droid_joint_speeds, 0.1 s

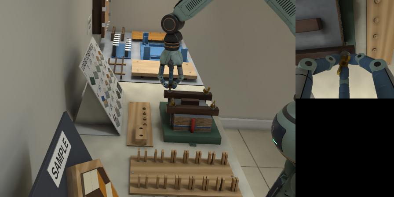R joints 18 39 93 1 46 10, 504 -172 134, -5 0 -100, 87 -49 -4, 14, tips 0 -17 146, 12 6 145, -13 6 146. Torso joints 321. Base. Camera 471 1237 671, 8 -92 -40, -99 -11 7

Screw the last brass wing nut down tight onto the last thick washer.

[0.00, 0.00, 0.00, 0.00, 0.00, 0.00, 1.00, 0.000, 0.000, 0.000, 0.000, 0.000, 0.000, 0.000, 0.000, 0.000, 0.000, 0.000, 0.000, 0.00]
